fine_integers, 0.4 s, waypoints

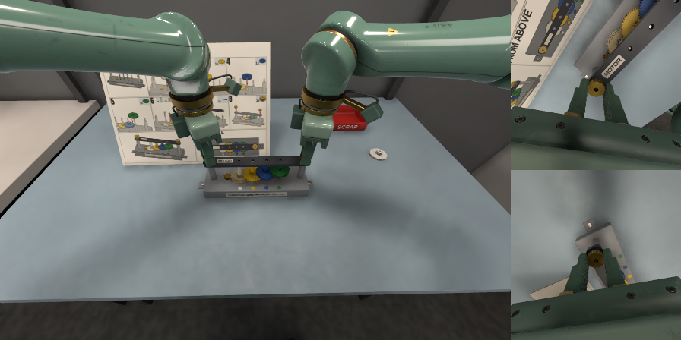R 508 -167 107, 0 0 -100, -94 34 0, 24. L 534 52 108, 0 0 -100, -94 -34 0, 23. Base. Head -8 49. Camera 215 -11 414, 65 -9 -75, -14 -99 0
50766,-16717,10749,17986,-25757,18,2370,53382,5239,10828,-25713,18046,82,2329,0,0,0,-1389,8539

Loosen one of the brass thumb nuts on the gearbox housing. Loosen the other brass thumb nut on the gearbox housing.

50821,-16722,10786,27325,-15507,6,0,53426,5303,10672,-30902,5181,163,2,7,24,0,-1384,8535
